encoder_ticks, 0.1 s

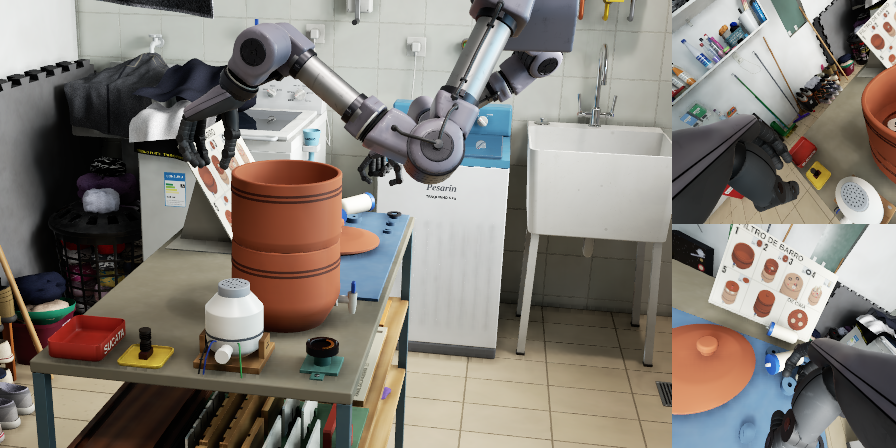R joints -38 44 97 17 -24 47, 285 -506 131, 2 13 -99, 94 -35 -3, 28, tips 16 17 109, 24 76 110, 5 44 74, -11 40 66, -27 38 60. L joints 17 27 112 37 -90 -7, 530 350 386, 0 0 -100, -94 35 0, 24, tips 15 -27 125, 22 -67 126, 5 -67 125, -13 -66 121, -32 -68 109. Torso joints 743. Base. Camera 172 1885 754, 9 -95 -29, -99 -10 2
1616,2544,3155,2242,1772,2585,28,16,17,109,24,76,110,5,44,74,-11,40,66,-27,38,60,2247,2355,3322,2472,1023,1973,24,15,-27,125,22,-67,126,5,-67,125,-13,-66,121,-32,-68,109,743,0,0,2048

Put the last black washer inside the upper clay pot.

1668,2482,3037,2046,1731,2859,28,16,17,109,23,76,110,5,44,74,-11,40,65,-27,38,60,2247,2354,3322,2472,1023,1973,24,15,-28,125,22,-67,126,5,-67,125,-13,-66,121,-33,-67,109,743,0,0,2048
